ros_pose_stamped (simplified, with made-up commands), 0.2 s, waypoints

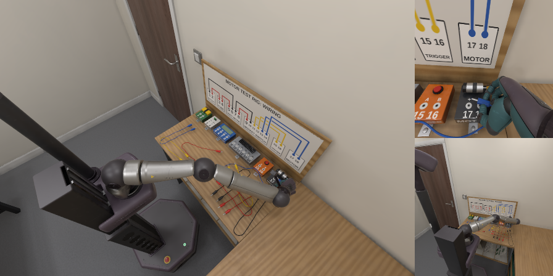R 689 -397 872, 17 45 -88, 94 -34 0, 2, tips 18 34 106, 18 58 108, 7 44 66, -10 40 59, -21 40 54. Base. Camera 174 -523 1862, 33 50 -80, 78 -62 -7
pose: {position: {x: 0.6890, y: -0.3973, z: 0.8723}, orientation: {x: -0.792, y: -0.557, z: -0.204, w: 0.142}}
gripper: {position: 0.0022}
thumb: {thumb_x: 0.0175, thumb_y: 0.0337, thumb_z: 0.1064}
index: {index_x: 0.0183, index_y: 0.0578, index_z: 0.1079}
middle: {middle_x: 0.0066, middle_y: 0.0440, middle_z: 0.0663}
ring: {ring_x: -0.0095, ring_y: 0.0398, ring_z: 0.0591}
little: {little_x: -0.0210, little_y: 0.0396, little_z: 0.0535}
base: {forward: 0.0000, left: 0.0000, turn_left: 0.000}

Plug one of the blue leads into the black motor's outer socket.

pose: {position: {x: 0.6895, y: -0.3974, z: 0.8757}, orientation: {x: -0.792, y: -0.557, z: -0.204, w: 0.142}}
gripper: {position: 0.0000}
thumb: {thumb_x: 0.0178, thumb_y: 0.0368, thumb_z: 0.1050}
index: {index_x: 0.0186, index_y: 0.0544, index_z: 0.1066}
middle: {middle_x: 0.0066, middle_y: 0.0440, middle_z: 0.0661}
ring: {ring_x: -0.0096, ring_y: 0.0407, ring_z: 0.0587}
little: {little_x: -0.0206, little_y: 0.0403, little_z: 0.0529}
